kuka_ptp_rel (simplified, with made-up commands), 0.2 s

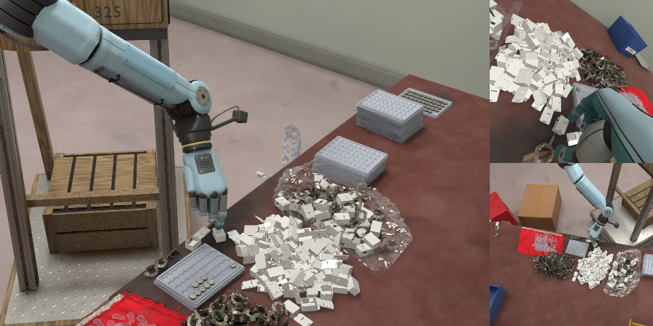R joints -4 74 51 117 46 -65 -54, 650 309 44, 1 0 -100, 97 23 1, 24, tips 15 20 124, 15 74 126, 6 43 74, -10 40 66, -21 39 59. Torso joints 649. Camera 1724 239 901, -82 10 -56, 11 99 1

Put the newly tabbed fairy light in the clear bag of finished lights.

PTP_REL {A1 -0.06, A2 -0.10, A3 -0.21, A4 -1.87, A5 1.13, A6 1.64, A7 -1.66}
GRIP(24.3)
